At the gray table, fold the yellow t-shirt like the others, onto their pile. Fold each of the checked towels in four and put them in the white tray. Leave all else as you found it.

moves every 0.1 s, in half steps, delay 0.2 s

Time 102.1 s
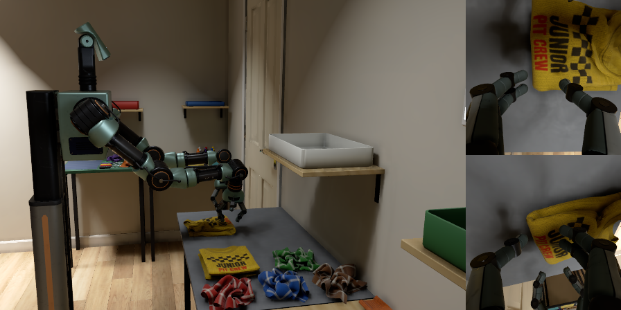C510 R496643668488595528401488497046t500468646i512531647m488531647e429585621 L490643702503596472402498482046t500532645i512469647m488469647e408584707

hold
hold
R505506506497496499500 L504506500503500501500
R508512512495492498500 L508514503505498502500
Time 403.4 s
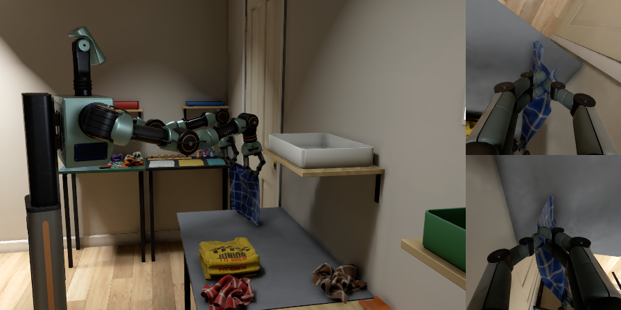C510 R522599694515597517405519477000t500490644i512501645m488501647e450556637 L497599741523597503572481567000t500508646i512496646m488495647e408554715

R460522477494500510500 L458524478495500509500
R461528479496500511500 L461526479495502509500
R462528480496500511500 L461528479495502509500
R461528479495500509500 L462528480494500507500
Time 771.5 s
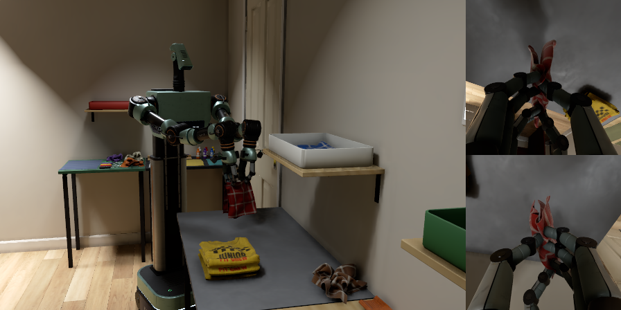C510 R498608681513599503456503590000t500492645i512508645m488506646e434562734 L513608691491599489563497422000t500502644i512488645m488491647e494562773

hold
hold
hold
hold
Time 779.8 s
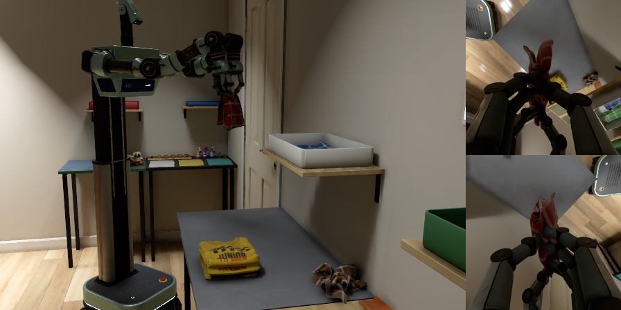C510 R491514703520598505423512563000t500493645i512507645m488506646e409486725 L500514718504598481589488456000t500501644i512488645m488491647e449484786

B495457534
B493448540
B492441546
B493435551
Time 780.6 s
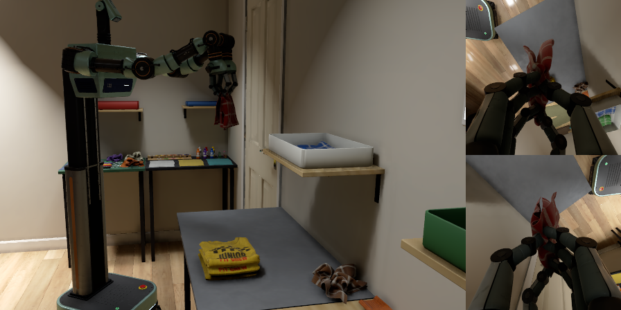C510 R486514704518598509411512544000t500493645i512507645m488506646e402487707 L492514721508598482597488477000t500501644i512488645m488491647e428484776

B493433554
B493438550
B494444545
B494450540
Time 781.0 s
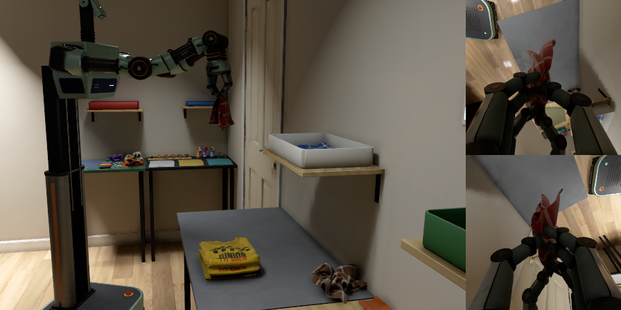C510 R483514704516598512405512529000t500493645i512507645m488506646e400487694 L487514722511598484599488493000t500501644i512488645m488491647e414484766

B495460533
B496469525
B497479517
B499490509
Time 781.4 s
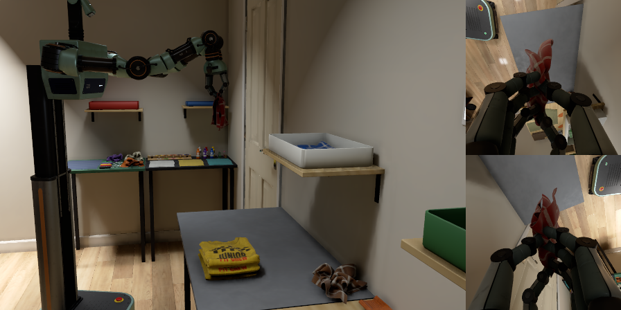C510 R482514704515598514402512518000t500493645i512507645m488506646e400486684 L483514721513598485599488504000t500501644i512488645m488491647e406484757

B500495503
B501493501
B501486503
B502478505
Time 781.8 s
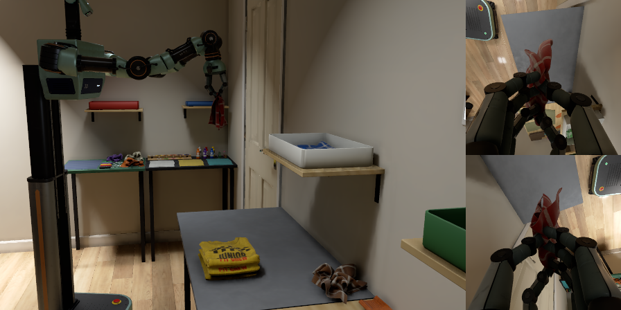C510 R481514704515598514402512516000t500493645i512507645m488506646e400487682 L482514722513598485599488506000t500501644i512488645m488491647e404484755

B503471506
B503464507
B504458509
B505453510
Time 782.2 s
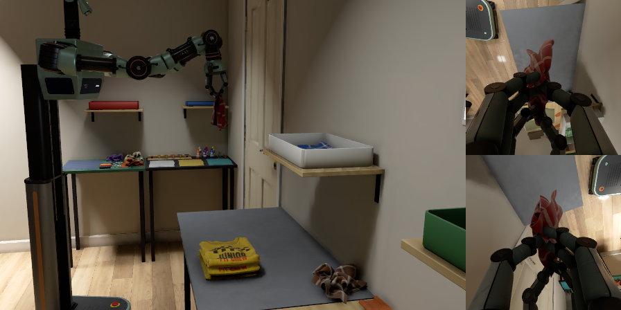C510 R482514698514598514402512515000t500493645i512507645m488506646e401487675 L483514716513598485599488508000t500501644i512488645m488491647e404484748

B506448512
B506444512
B506438513
B507435514
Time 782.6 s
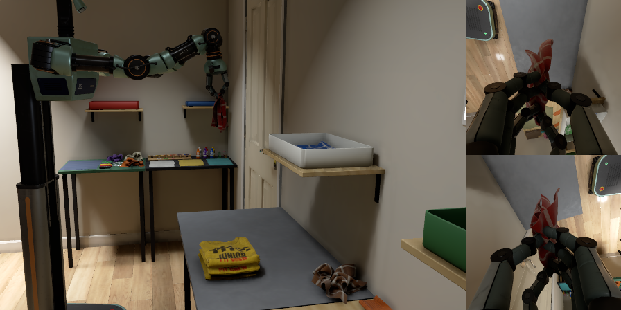C510 R484514682514598515401512512000t500493645i512507645m488506646e403487658 L484514700513598486599488511000t500501644i512488645m488491647e404484731

B507432515
B508428516
B508427516
B508425516
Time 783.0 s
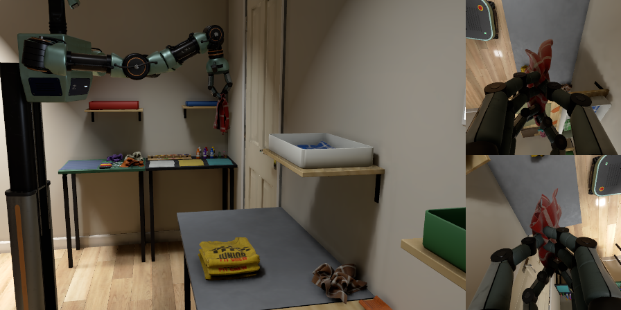C510 R487514662513598515401512507000t500493645i512507645m488506646e408487635 L487514680514598486598488515000t500501644i512488645m488491647e405484708

B508425516
B508425516
B508425516
B508426516
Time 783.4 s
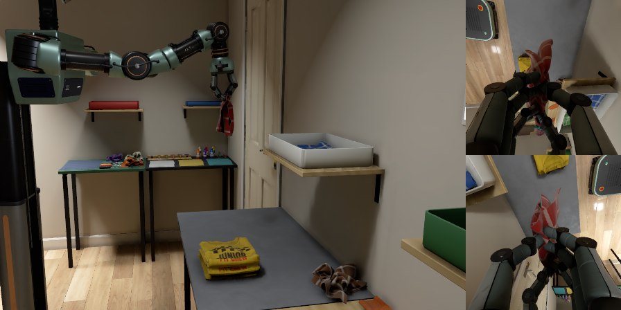C510 R492514639513598516401512503000t500493645i512507645m488506646e414487609 L491514656515598487597488519000t500501644i512488645m488491647e408484682

R494498501 B508428516
B507432515
B507434514
B507438513
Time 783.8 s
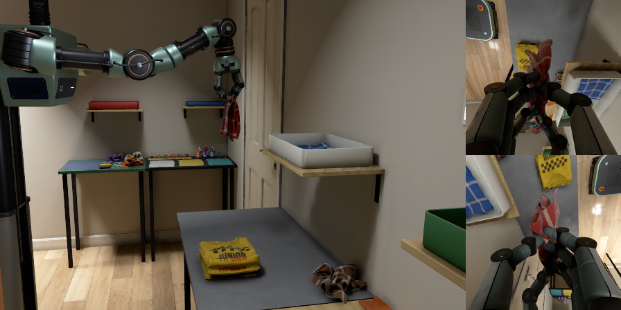C510 R498514616512598517401512498000t500493645i512507645m488506646e421487583 L496514634515598488596488524000t500501644i512488645m488491647e412484655

B506441512
B505448511
B505453510
B505458510
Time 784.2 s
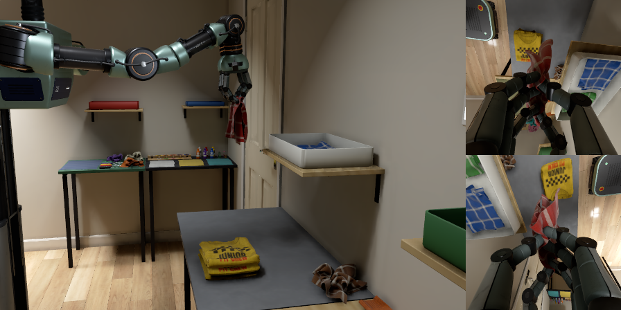C510 R504514598511598517401512494000t500493645i512507645m488506646e428487561 L501514615516598489595488527000t500501644i512488645m488491647e416484633

B503465508
B502471506
B502476505
B502483504
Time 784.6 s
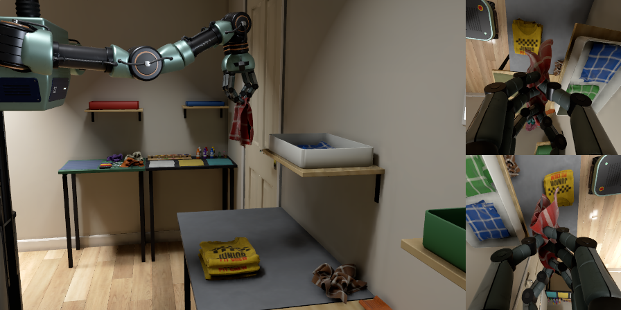C510 R508514586511598517401512492000t500493645i512507645m488506646e433487546 L504514603516598489595488530000t500501644i512488645m488491647e419484618

B501491502
hold
hold
hold
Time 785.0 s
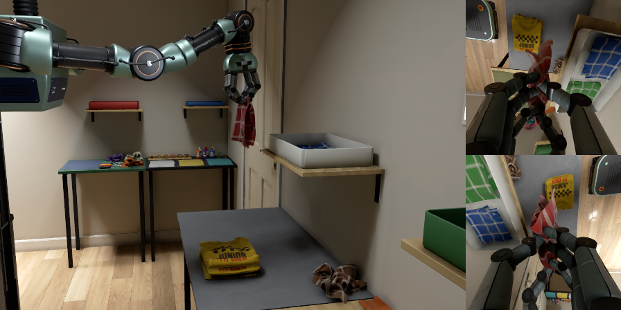C510 R509514581510598518401512491000t500493645i512507645m488505645e436487540 L506514599516598489594488531000t500501644i512488645m488491647e421484612

hold
hold
hold
hold
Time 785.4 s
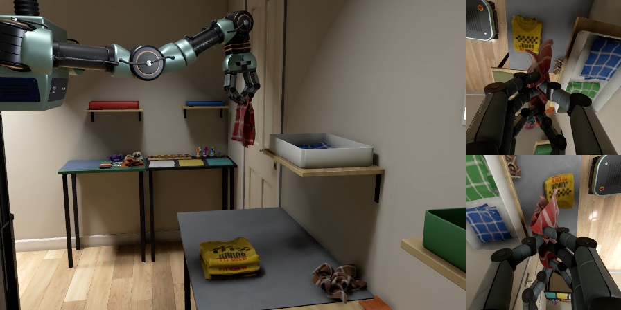C510 R509514583511598517401512491000t500493645i512507645m488505645e436487540 L505514601516598489594488531000t500501644i512488645m488491647e421484612

hold
hold
hold
hold
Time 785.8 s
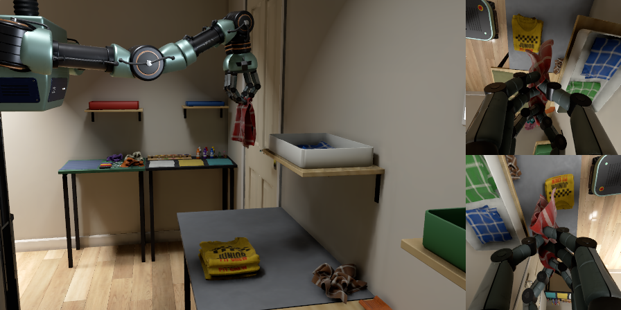C510 R509514582511598517401512491000t500493645i512507645m488505645e436487540 L506514600516598489594488531000t500501644i512488645m488491647e421484612

hold
hold
hold
hold
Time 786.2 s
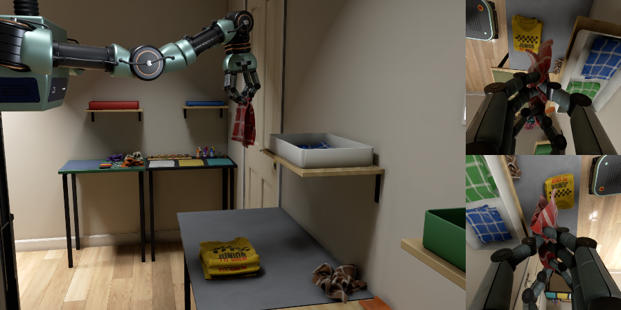C510 R509514583511598517401512491000t500493645i512507645m488505645e436487540 L505514600516598489594488531000t500501644i512488645m488491647e421484612

hold
hold
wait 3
R488524499499500503500 L488524499501500502500
R483552497497500504500 L482550500500500504500
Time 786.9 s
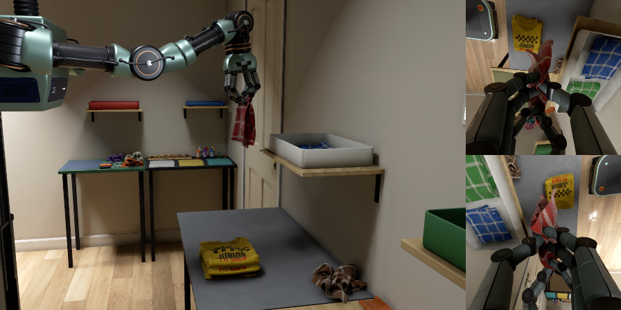C510 R509514583511598517401512491000t500493645i512507645m488505645e436487540 L505514600516598489594488531000t500501644i512488645m488491647e421484612

R479568499497500504500 L478568500
R480566500497500504500 L479566501500500504500
R480562500497500504500 L479562501500500504500
R481558498497500504500 L479556499500500504500
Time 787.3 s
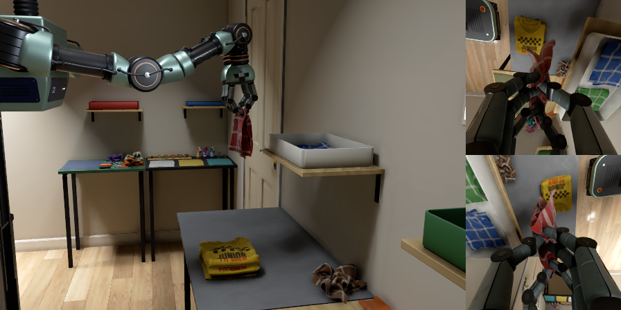C510 R506524583508598516401510491000t500493645i512507645m488505645e434494541 L503524600514598489595490531000t500501644i512488645m488491647e420493611

R486536498 L486538498
R492512497
hold
hold
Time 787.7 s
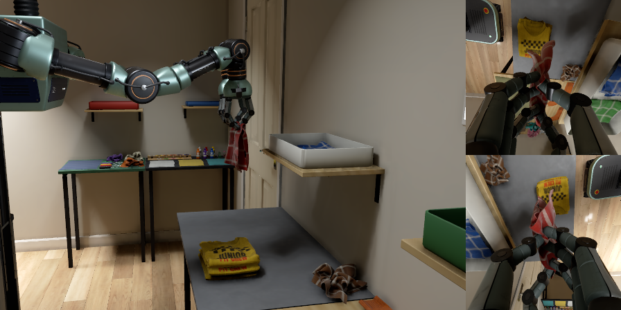C510 R504534583506599514401508491000t500493645i512507645m488505645e431502542 L500534600511599489595493531000t500501644i512488645m488491647e418501610

hold
hold
B501500500
B506501500
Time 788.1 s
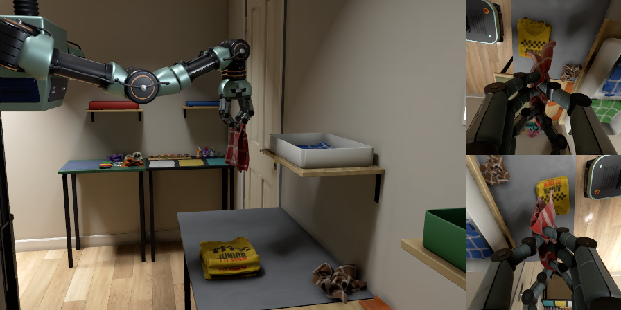C510 R504534582506599514401508491000t500493645i512507645m488505645e431502542 L500534600511599489595493531000t500501644i512488645m488491647e418501610

B514502500
L498500501 B524503500
B533505500
R508504503499500503500 B541506499
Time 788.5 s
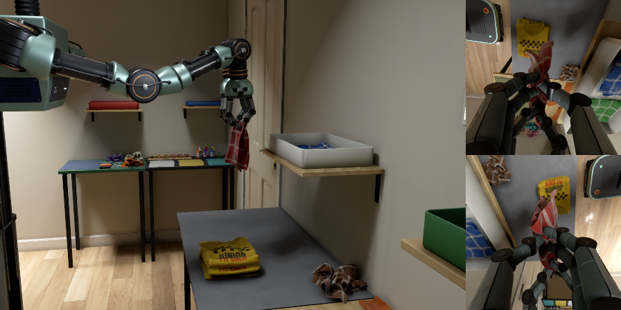C510 R506534583507599515401508491000t500493645i512507645m488505645e434502542 L502534601511599489595492531000t500501644i512488645m488491647e420501611

B548507499
B551507500
B553508500
B552507500
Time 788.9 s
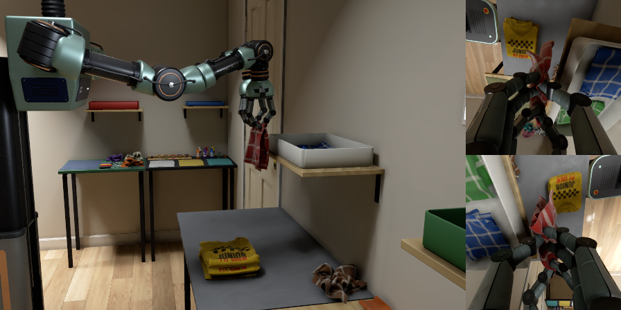C510 R525535589505599514401507491000t500493645i512507645m488505645e450500547 L521535607511599489595493531000t500501644i512488645m488491647e435501616

B550507500
B547507500
B542506499
B534505499
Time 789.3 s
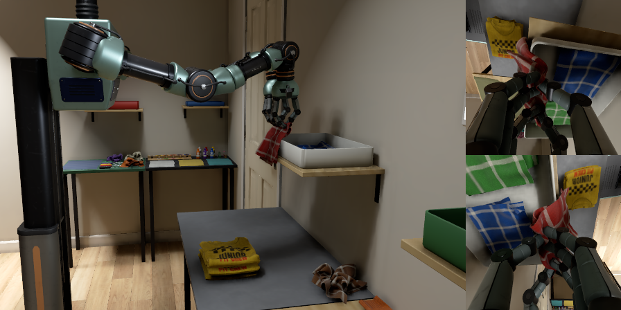C510 R545534597505599514401507491000t500493645i512507645m488505645e470501555 L541534615511599489595493531000t500501644i512488645m488491647e456502623

R492496497 B526503500
B516502500
B508501500
hold
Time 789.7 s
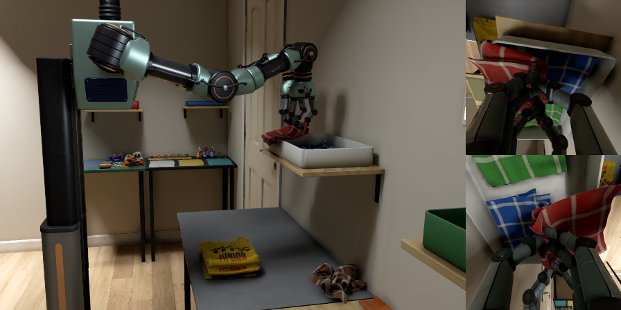C510 R559535602505599514401506491000t500493645i512507645m488505645e484502560 L555535619511599489595493531000t500501644i512488645m488491647e470502628

hold
hold
hold
hold
